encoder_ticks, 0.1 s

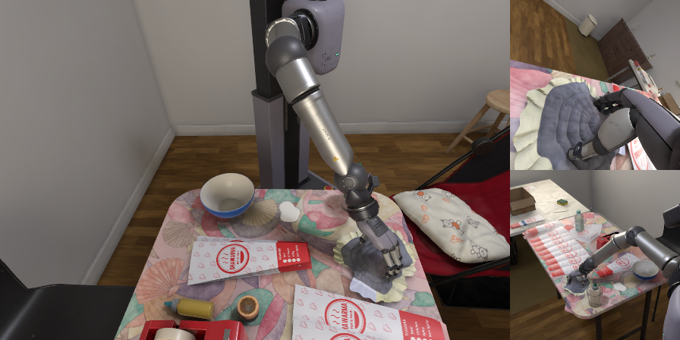R joints 108 45 18 72 -83 -6 39, 589 -371 14, 2 0 -100, 99 -10 2, 76, tips 12 -5 104, 17 82 105, 3 85 105, -11 84 102. Torso joints 715. Camera 735 -798 621, -62 44 -65, 63 77 -8
3279,2559,2256,2870,1108,1975,2496,76,12,-5,104,17,82,105,3,85,105,-11,84,102,715

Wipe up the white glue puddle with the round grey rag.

3264,2560,2265,2859,1111,1980,2488,64,13,3,105,17,77,105,3,79,105,-11,79,102,715
